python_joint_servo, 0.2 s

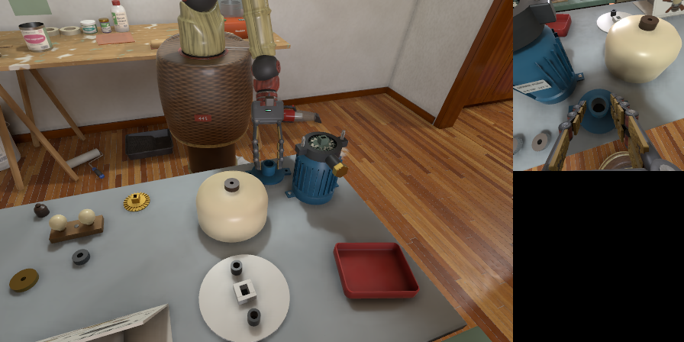R joints -39 -18 95 84 -121 26 -27, 464 223 39, 63 3 -78, 6 -100 0, 51. Torso joints 258. Base. Camera 1147 142 583, -76 5 -64, 4 100 3
arm.servo_j([-0.683, -0.314, 1.654, 1.465, -2.117, 0.446, -0.468])
arm.gripper.move(0.051)
torso.move(0.258)
base.move(0.000, 0.000, 0.000)

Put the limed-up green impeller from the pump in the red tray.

arm.servo_j([-0.684, -0.313, 1.653, 1.466, -2.116, 0.446, -0.469])
arm.gripper.move(0.058)
